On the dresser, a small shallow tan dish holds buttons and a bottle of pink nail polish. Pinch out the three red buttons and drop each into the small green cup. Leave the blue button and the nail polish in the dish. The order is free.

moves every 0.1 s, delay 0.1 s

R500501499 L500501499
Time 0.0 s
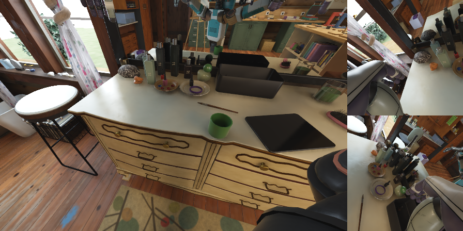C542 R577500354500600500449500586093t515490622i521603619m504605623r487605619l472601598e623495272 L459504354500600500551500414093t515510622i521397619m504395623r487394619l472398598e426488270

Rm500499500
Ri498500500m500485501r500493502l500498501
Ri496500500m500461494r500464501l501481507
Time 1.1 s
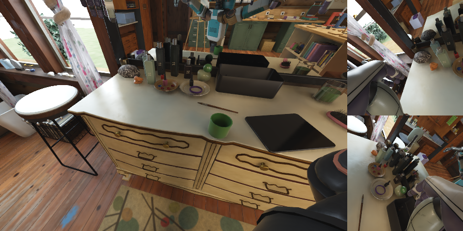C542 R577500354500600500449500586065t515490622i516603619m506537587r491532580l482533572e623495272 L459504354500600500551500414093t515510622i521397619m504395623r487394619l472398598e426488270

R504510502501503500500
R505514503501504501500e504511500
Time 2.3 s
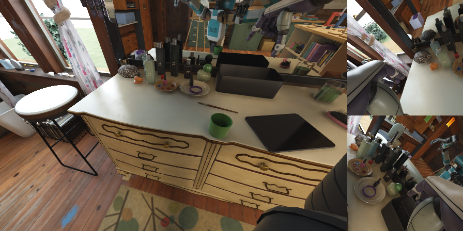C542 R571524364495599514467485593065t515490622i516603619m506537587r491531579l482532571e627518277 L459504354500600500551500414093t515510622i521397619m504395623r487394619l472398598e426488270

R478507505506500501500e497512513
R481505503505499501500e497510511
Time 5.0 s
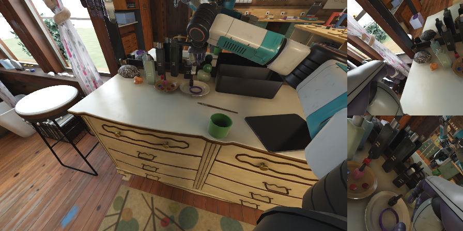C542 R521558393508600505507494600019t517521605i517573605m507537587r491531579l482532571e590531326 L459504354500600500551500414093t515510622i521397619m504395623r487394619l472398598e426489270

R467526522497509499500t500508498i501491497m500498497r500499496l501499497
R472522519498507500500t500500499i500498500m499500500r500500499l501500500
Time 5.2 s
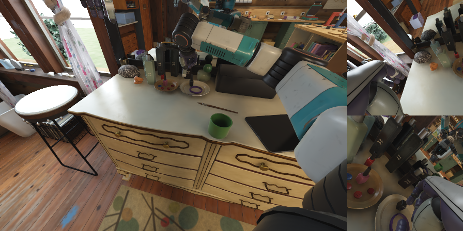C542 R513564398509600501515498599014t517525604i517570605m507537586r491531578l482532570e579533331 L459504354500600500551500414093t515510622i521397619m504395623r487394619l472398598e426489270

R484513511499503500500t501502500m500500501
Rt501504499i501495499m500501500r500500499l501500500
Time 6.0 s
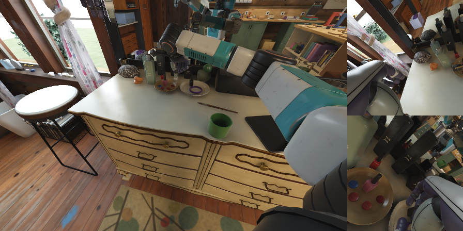C542 R506572405512599498520500598010t518527604i517568605m506536587r492531579l482533570e566535335 L459504354500600500551500414093t515510622i521397619m504395623r487394619l472398598e426488270

R488534525498503490500
R490531518498503492500
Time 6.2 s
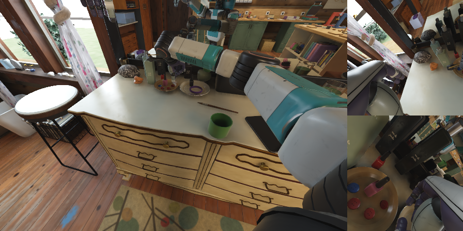C542 R504579411519598496523500597010t518527604i517568605m506536587r492531579l482533570e558536337 L459503354500600500551500414093t515510622i521397619m504395623r487394619l472398598e427488270

R493524511500502495500
R497514505
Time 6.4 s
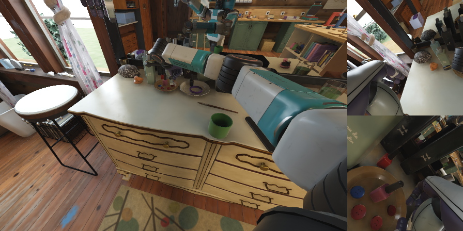C542 R502585414524597494525500597010t518527604i517568605m506536587r492531579l482533570e548538337 L459504354500600500551500414093t515510622i521397619m504395623r487394619l472398598e427488270

hold
hold
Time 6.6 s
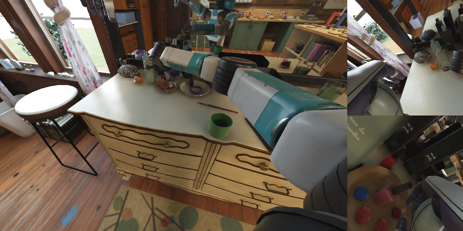C542 R502587415525597494525499597010t518527604i517568605m506536587r492531579l482533570e545540337 L459503354500600500551500414093t515510622i521397619m504395623r487394619l472398598e427488270

hold
R499506499
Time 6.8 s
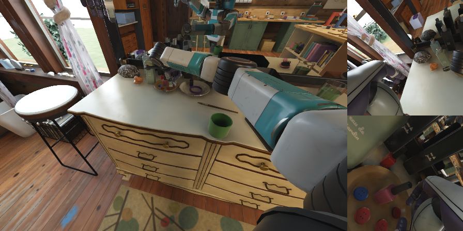C542 R502587415525597495525499597010t518527604i517568605m506536587r492531579l482533570e545540337 L459503354500600500551500414093t515510622i521397619m504395623r487394619l472398598e426488270

R499511499
R500512500
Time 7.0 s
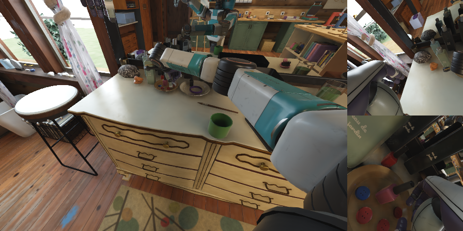C542 R501588415525597495525499597010t518527604i517568605m506536587r492531579l482533570e545540337 L459503354500600500551500414093t515510622i521397619m504395623r487394619l472398598e426488270

R500510500
R499506500
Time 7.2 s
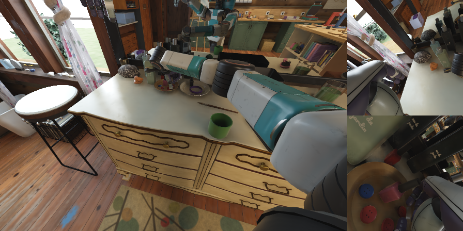C542 R502591415525597495525499597010t518527604i517568605m506536587r492531579l482533570e545541337 L459503354500600500551500414093t515510622i521397619m504395623r487394619l472398598e426488270

hold
hold
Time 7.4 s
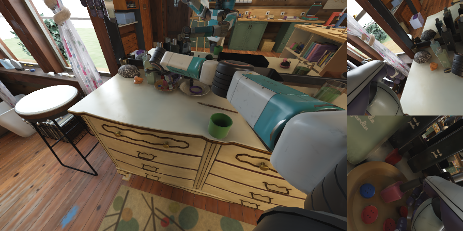C542 R501591415525597495525498597010t518527604i518568605m506536587r492531579l482533570e544542337 L459503354500600500551500414093t515510622i521397619m504395623r487394619l472398598e426488270

Ri500500501
hold
Rt500502500i500499501
R500503499t500505500i501496500
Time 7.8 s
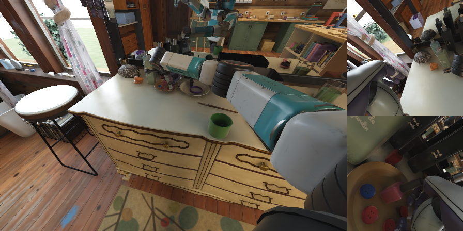C542 R501591415525597495525498597010t518527604i518568605m506536587r492531579l482533570e544542337 L459503354500600500551500414093t515510622i521397619m504395623r487394619l472398598e426488270

hold
Ri501496500
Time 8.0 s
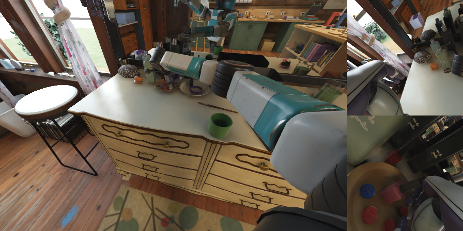C542 R501591415525597495525498597007t518530604i518566605m506536587r492531579l482533570e544542337 L459503354500600500551500414093t515510622i521397619m504395623r487394619l472398598e426488270

Rt499502500i500496500
Rt500498500i499500500
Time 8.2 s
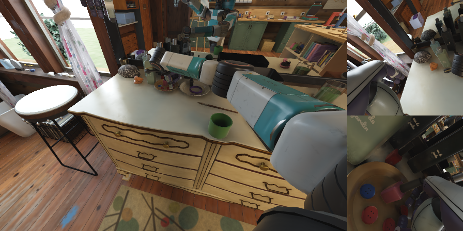C542 R501591415525597495525498597004t518531604i518564605m506536587r492531579l482533570e544542337 L459503354500600500551500414093t515510622i521397619m504395623r487394619l472398598e426488270

Rt500500499i500498499m500500499r500500498l501499499
Rt501502499i501497499m500498496r500499496l501499496
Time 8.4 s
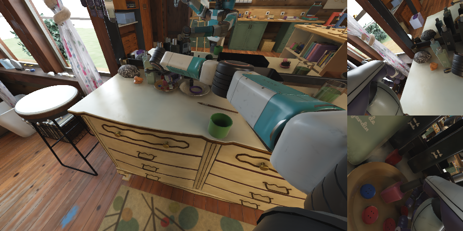C542 R501591415525597495525498597005t517530604i518564604m506536587r492531579l482533570e544542337 L459503354500600500551500414093t515510622i521397619m504395623r487394619l472398598e426488270

R500502499t500502499l502499496
R500499499t500503499i500496499m500498496r500499496l502499496
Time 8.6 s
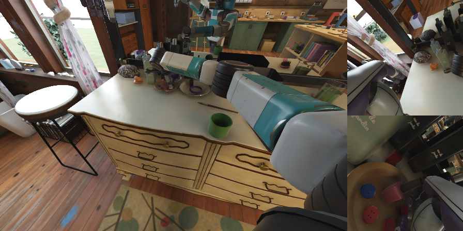C542 R501591415525597495525498597003t518531603i518563604m506535584r492531576l482532568e544542337 L459503354500600500551500414093t515510622i521397619m504395623r487394619l472398598e426488270

R501495499t500503499i500496499m500498496r500499496l501499496
R502490500t500504499m500498496r500499496l501499496
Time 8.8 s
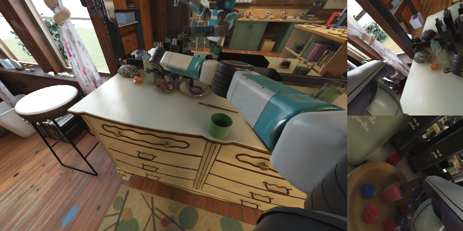C542 R501591415525597495525499597001t518532603i518562604m507534582r492530574l483531566e544542337 L459503354500600500551500414093t515510622i521397619m504395623r487394619l472398598e426488270

R503487498500499500500i501496499m500499496r500499496l501499496
R507484490500497500500t500504499m500499496r500499496l501500497
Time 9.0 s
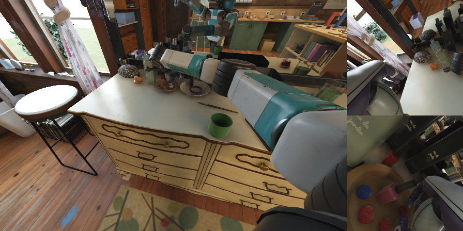C542 R502588415525597495525499597000t518532604i518562604m507533580r492530572l483530563e545541337 L459503354500600500551500414093t515510622i521397619m504395623r487394619l472398598e426488270

R513483482500494501500i501495498m500499496r500499496e536489499
R518484470500487503500m500500497r500500496l500501499
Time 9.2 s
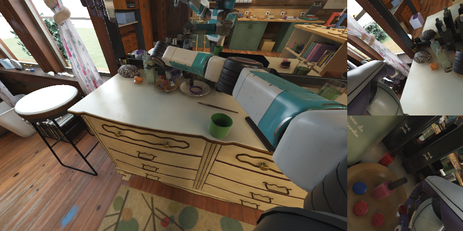C542 R504584412525597496522498598000t517533604i519562605m507532577r492529570l484530561e549540337 L459503354500600500551500414093t515510622i521397619m504395623r487394619l472398598e427488270

R522486460499482503500m500500498
R524489455499478503500m500501498r500500497
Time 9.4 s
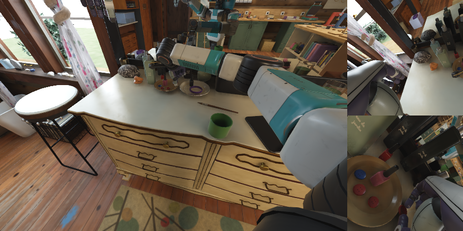C542 R508581405523597499510498599000t517533604i519562605m507532575r492529568l483531560e561538336 L459504354500600500551500414093t515510622i521397619m504395623r487394619l472398598e427488270

R523492455499476504500m500501498r500500497
R522494456498476504500
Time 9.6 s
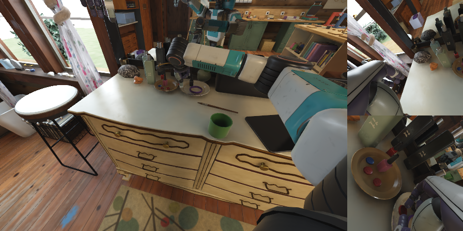C542 R513578395521598503493498600000t517533604i519562605m507533574r492529568l483531559e575537332 L459503354500600500551500414093t515510622i521397619m504395623r487394619l472398598e426488270

R521496458498476504500
R520496460498475504500
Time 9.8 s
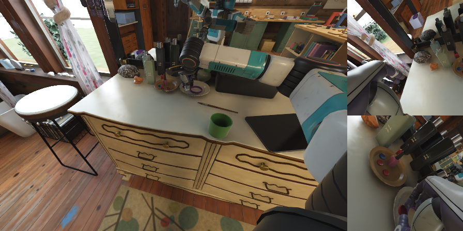C542 R517577386517598506475499597000t517533604i519562605m507533573r492529567l483531559e588536326 L459503354500600500551500414093t515510622i521397619m504395623r487394619l472398598e426488270

R519497460497475504500
R519497461497476504500
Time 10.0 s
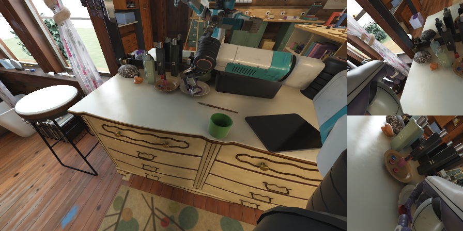C542 R522576377513599508457499590000t517533604i519562605m507533573r492529567l483531559e599534319 L459503354500600500551500414093t515510622i521397619m504395623r487394619l472398598e426488270

R519497461497476504500
R519497460496475503500
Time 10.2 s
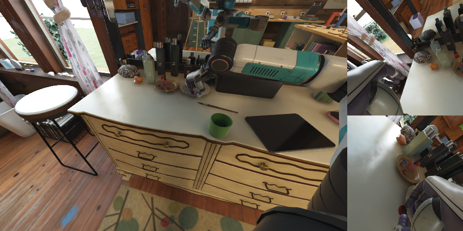C542 R526575369509599508441499581000t517533604i519562605m507533573r492529567l483531559e608531311 L459503354500600500551500414093t515510622i521397619m504395623r487394619l472398598e426488270

R519498459496475503500
R520498458496475503500e525487460
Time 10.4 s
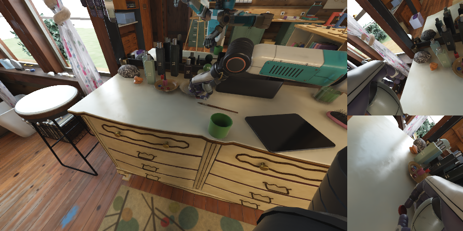C542 R530574360506600507427500568000t517533604i519562605m507533573r492529567l483531559e615528302 L459503354500600500551500414093t515510622i521397619m504395623r487394619l472398598e426488270

R522498456496476503500e521490459
R522498455496477502500
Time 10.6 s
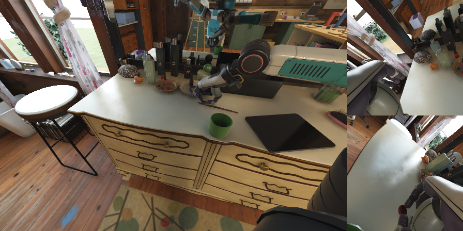C542 R534573350503600505415500553000t517533604i519562605m507533573r492529567l483531559e621525293 L459503354500600500551500414093t515510622i521397619m504395623r487394619l472398598e427488270

R521500455496479502500
R518504462496484501500
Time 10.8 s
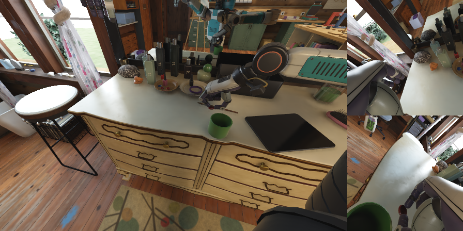C542 R539573340501600503408500538000t517533604i519562605m507533573r492529567l483531559e625523284 L459504354500600500551500414093t515510622i521397619m504395623r487394619l472398598e426488270

R514505471497489501500
R508504484498494500500
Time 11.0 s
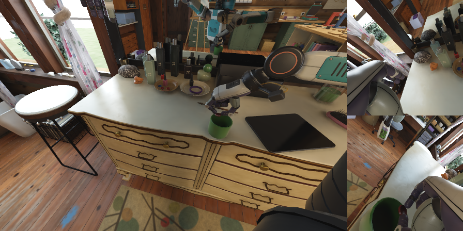C542 R543574332500600501404500528000t517533604i519562605m507533573r492529567l483531559e628521276 L459504354500600500551500414093t515510622i521397619m504395623r487394619l472398598e426488270

R502502495499498500500t501503498i501496498l501500500
R500502499m500500501l501500501
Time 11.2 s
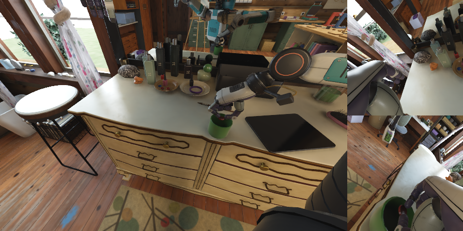C542 R544574330500600501403500525000t517533604i519562605m507533573r492529567l483531559e629520273 L459504354500600500551500414093t515510622i521397619m504395623r487394619l472398598e426488270

Rt500502498i500497498m500500503r499500500l500500503
Rt500501499i500497499m500500502r500500501l500500502
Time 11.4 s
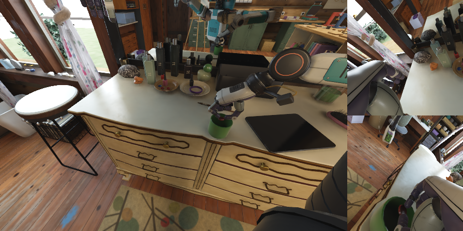C542 R544574330500600500403500525000t518533604i519562605m507533573r492529567l483531559e629520273 L459504354500600500551500414093t515510622i521397619m504395623r487394619l472398598e426488270

R500500500i500499500m500500499r500501500l500500501
Rt500499500i501500500r500500499l500500499
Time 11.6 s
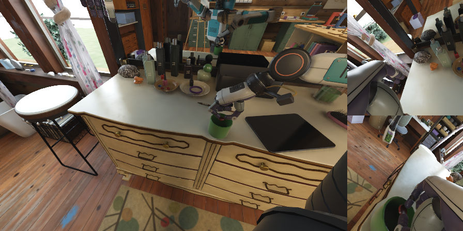C542 R544574330500600500403500525000t518533604i518562605m507533575r492529568l483531560e629520273 L459504354500600500551500414093t515510622i521397619m504395623r487394619l472398598e426488270

R500499500i500501500
R499498502t500498501
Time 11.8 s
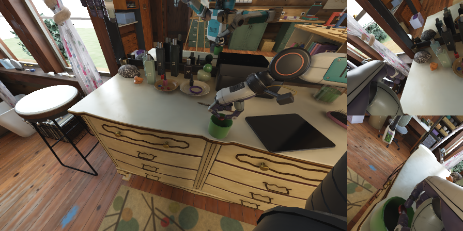C542 R544574330500600500403500525000t518533604i519562605m507533573r492529568l483531559e629520273 L459504354500600500551500414093t515510622i521397619m504395623r487394619l472398598e426488270

R493496511501498500500t500497500i499503500m500500503r500500502l500500502
R486496521502495500500t500494501i499506500m500501503r500501504l500500506
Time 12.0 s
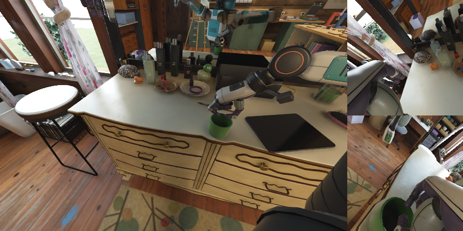C542 R543573331500600500403500525001t518532604i518563605m507533573r492529567l482531559e629521273 L459503354500600500551500414093t515510622i521397619m504395623r487394619l472398598e426488270

R479499533503492499500t499496500i499505500m500500507r500502505l500501505
R474502541505490499500m500501507r499502505l500502505
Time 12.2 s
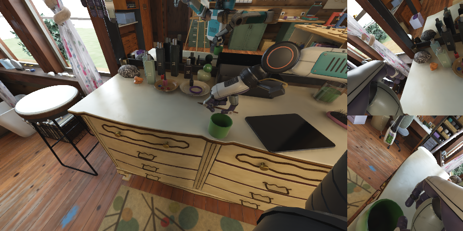C542 R540572337500600502402500520007t518528605i518567605m507533576r492530570l482531562e627522279 L459504354500600500551500414093t515510622i521397619m504395623r487394619l472398598e426488270

R472504544506488499500t500500499m500501505r499501503l500501504
R472504544507486500500m500501503r499501503
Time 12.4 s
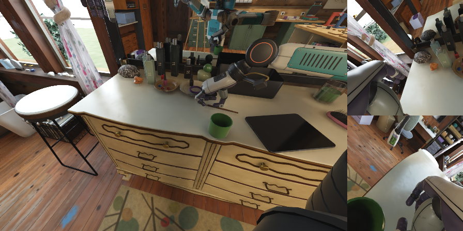C542 R534573346500600506401500511009t517527604i517568605m507534581r492531574l482532565e622524291 L459504354500600500551500414093t515510622i521397619m504395623r487394619l472398598e426488270

R471504544508485500500m500501503r500500502l500501503
R471505544508484500500r500500502
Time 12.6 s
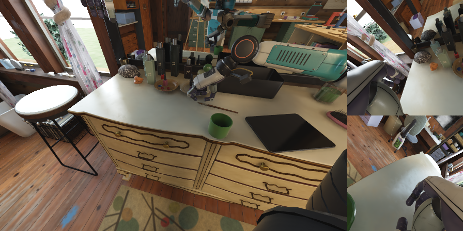C542 R527573357499599510400499500009t518527604i517568605m507534582r491531575l482532567e616528301 L459504354500600500551500414093t515510622i521397619m504395623r487394619l472398598e426488270

R472506544508484501500m500501503l500501502e465510537
R472506544508484502500m499501503r500500501e463507534
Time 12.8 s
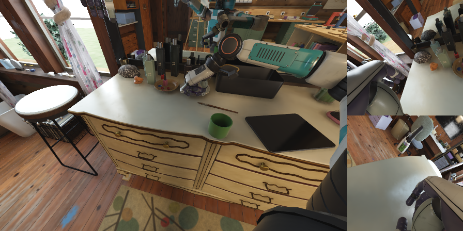C542 R520574367497599516401500487009t518527604i517568605m507535584r491531577l482533568e608531311 L459504354500600500551500414093t515510622i521397619m504395623r487394619l472398598e426488270

R472506544509484502500r500500501l500500501e460507532
R472508544508484502500m500501502e456508530
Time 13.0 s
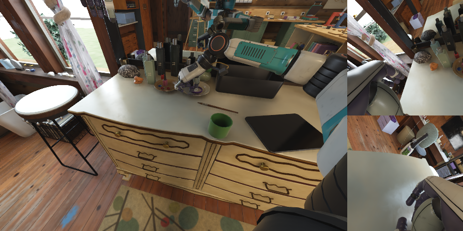C542 R514575377493598521403499475009t518527604i517568605m506535586r491531577l482533569e600533319 L459503354500600500551500414093t515510622i521397619m504395623r487394619l472398598e426488270

R472509544507485503500m500501501l500500501
R472510544507487503500l500500502
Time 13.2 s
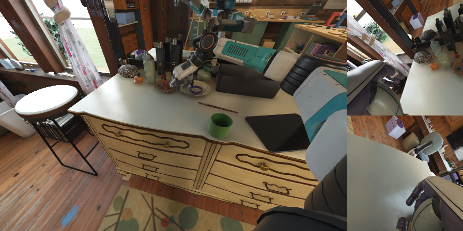C542 R508577387489596525407499463010t518527604i517568605m506536586r491531578l482533569e590535325 L459503354500600500551500414093t515510622i521397619m504395623r487394619l472398598e426488270

R474513541506489502500
R476514538505490502500
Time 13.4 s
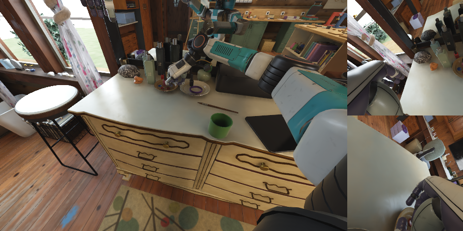C542 R501579397484595528411498454010t518527604i517568605m506536587r491531578l482533570e578537331 L459503354500600500551500414093t515510622i521397619m504395623r487394619l472398598e426488270

R481517530504492502500
R486520522503495501500
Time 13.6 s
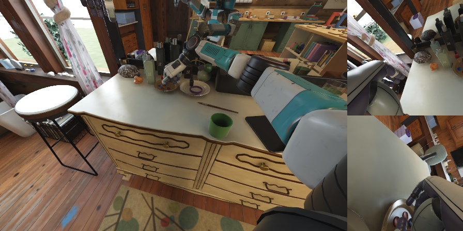C542 R496582405480594529415498447010t518527604i517569605m506536587r491531578l481532570e564539335 L459503354500600500551500414093t515510622i521397619m504395623r487394619l472398598e427488270

R493515513
R498506505
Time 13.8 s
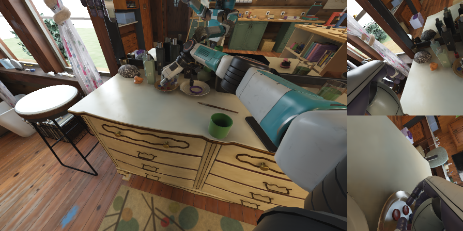C542 R493587408478593529417498444010t518527604i517569605m506536587r491531578l481532570e552540337 L459503354500600500551500414093t515510622i521397619m504395623r487394619l472398598e427488270

hold
hold
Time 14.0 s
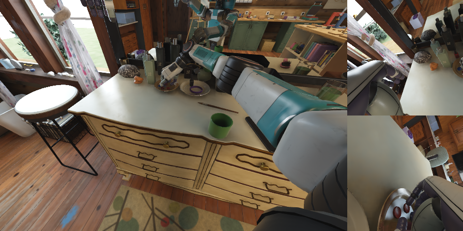C542 R493587409478593530417498444010t518527604i517569605m506536587r491531578l481532570e549540337 L459503354500600500551500414093t515510622i521397619m504395623r487394619l472398598e427488270

R500508501501500500500
R499515501
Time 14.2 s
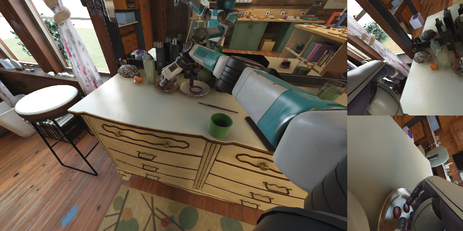C542 R493587409478593530417499444010t518527604i517569605m506536587r491531578l481532570e549540337 L459503354500600500551500414093t515510622i521397619m504395623r487394619l472398598e427488270

R500511500
R501504500
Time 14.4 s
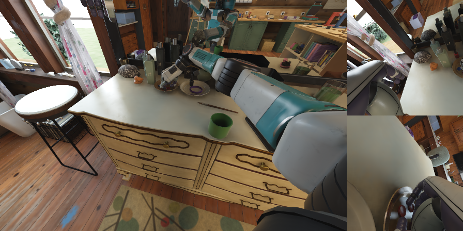C542 R493591409478593530417499444010t518527604i517568605m506536587r491531578l481532570e548541337 L459503354500600500551500414093t515510622i521397619m504395623r487394619l472398598e427488270

hold
hold
